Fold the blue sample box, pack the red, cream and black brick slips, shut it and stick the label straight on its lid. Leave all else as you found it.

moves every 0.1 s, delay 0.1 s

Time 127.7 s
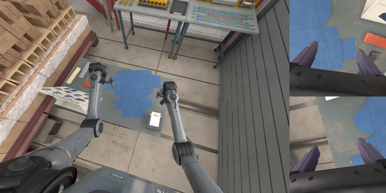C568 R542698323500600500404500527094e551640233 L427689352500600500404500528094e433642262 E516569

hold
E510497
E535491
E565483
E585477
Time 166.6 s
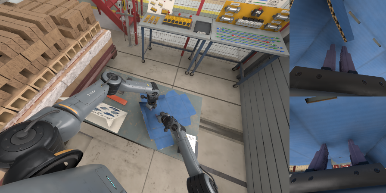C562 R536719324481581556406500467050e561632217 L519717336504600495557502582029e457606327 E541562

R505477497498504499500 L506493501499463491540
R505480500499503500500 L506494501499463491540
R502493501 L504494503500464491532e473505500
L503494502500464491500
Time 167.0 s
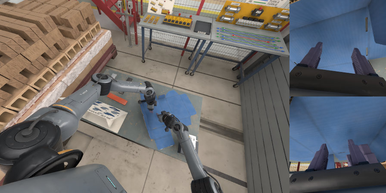C562 R538713324483582555404500471050e565632214 L521714337519598500503499600087e445609327 E541562

L503494501499466492500
L502497501499479495500
hold
L501500500500499500500
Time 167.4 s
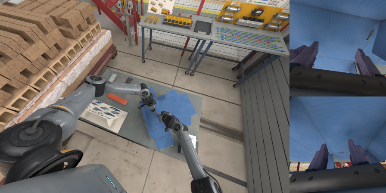C562 R537713324483582555404500470050e565632214 L522713337525597507471501596090e439611326 E541562

hold
hold
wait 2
R499500500 L500501501
hold
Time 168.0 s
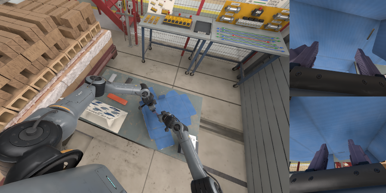C562 R537713324483582555404500470050e565632214 L523713337525597507471501596090e439611326 E541562

hold
hold
R499500500500500500460 L501510501
R499500500500500500460 L502519502
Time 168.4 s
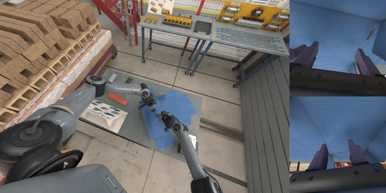C562 R537713324483582555404500470050e565633214 L523715338525597507471501596090e440612326 E541562

R500501500500500500460 L502518501
L502513501
R500500500500500500460 L501511501501500500500
R500499500500500500470 L501510500
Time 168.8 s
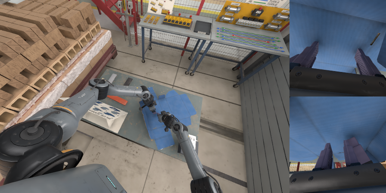C562 R537713324483582555404500470016e565633214 L524721338525597507471500596090e443615324 E541562

L500509500
hold
hold
hold
hold
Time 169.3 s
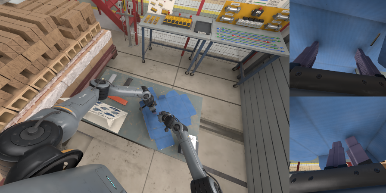C562 R537713324483582555404500470000e565632214 L524721338524597507471500596090e443615323 E541562

hold
hold
R501500499
R502500498
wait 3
Re503498502
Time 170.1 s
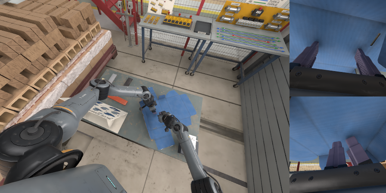C562 R537713323483582555404500470000e565633214 L524721338524597507471500596090e443615323 E541562

Re506495504
R501499500e508493505
R500495495e510496498
R498483481499502500500e516503480
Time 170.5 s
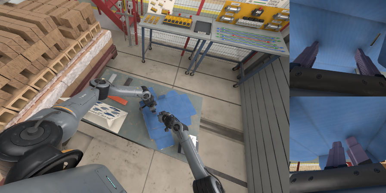C562 R537712323483582555404500470000e568630215 L524721338524597507471500596090e443615324 E541562

R495475470498505500500
R494477469497510500500
R492483475495514501500
R492490480494516501500
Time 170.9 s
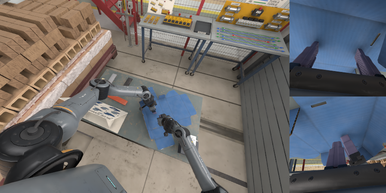C562 R535703312489584554402499481000e573634203 L524721338524597507471500596090e443615324 E541562

R493493484494517500500
R494494485494517500500
R495494486494517501500
R495496486494517501500
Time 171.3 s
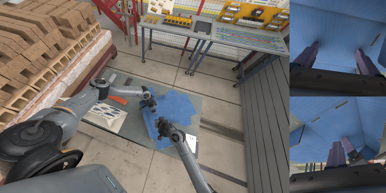C562 R532700305501588547400497507000e567639200 L524721338524597507471500596090e443615324 E541562

R494496486494517500500
R494496486494517500500
R494495486495516500500
R494495485494516500500
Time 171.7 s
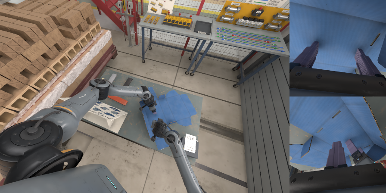C562 R529698300510592539405498530000e560642199 L524721338524597507471500596090e443615324 E541562

R493495485494517500500
R491496484494517500500
R489496482494516501500
R482496479495516501500
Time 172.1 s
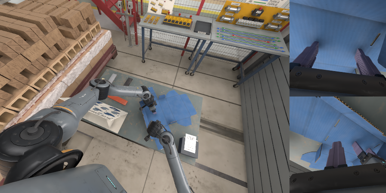C562 R525695292519595525417501556000e546647196 L524721338524597507471500596090e443615324 E541562

R474498475496514500500
R466502473
R461507472499502500500
R463514474
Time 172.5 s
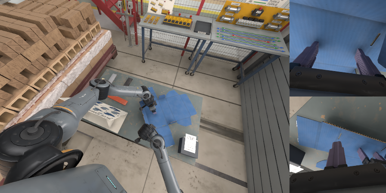C562 R512695281521596518427504568000e541649192 L524721338524597507471500596090e443615324 E541562

R470524478
R486537486
R505542495
R526534504
